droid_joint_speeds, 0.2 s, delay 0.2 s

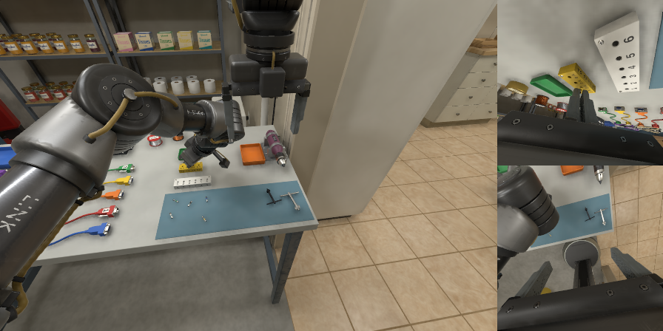R joints 139 11 -102 96 -84 47 173, 449 -84 294, 0 0 -100, 0 -100 0, 110. L joints 108 -15 -137 62 -74 6 33, 684 120 39, 42 48 -77, -75 66 0, 4. Torso joints 646. Camera 133 -12 487, 74 -10 -66, -14 -99 0

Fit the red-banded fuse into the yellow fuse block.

[0.00, 0.00, 0.00, 0.00, 0.00, 0.00, 0.00, 0.00, -0.03, -0.01, -0.01, -0.02, 0.01, -0.01, 0.00, 1.00, 0.000]
